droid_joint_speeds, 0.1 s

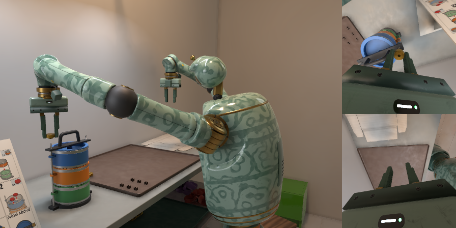R joints 149 59 -102 94 -129 153 64, 464 -354 308, -1 0 -100, -100 -1 1, 36. L joints 138 47 -109 57 -125 135 94, 589 433 259, 0 0 -100, 70 71 0, 25. Torso joints 202. Base. Camera -101 1172 462, 34 -93 -14, -94 -35 1

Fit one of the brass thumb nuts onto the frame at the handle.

[0.00, 0.00, 0.00, 0.00, 0.00, 0.00, 0.00, 0.67, -0.06, 0.03, 0.05, 0.05, 0.01, -0.06, 0.07, 0.86, 0.000, 0.000, 0.000, 0.00]
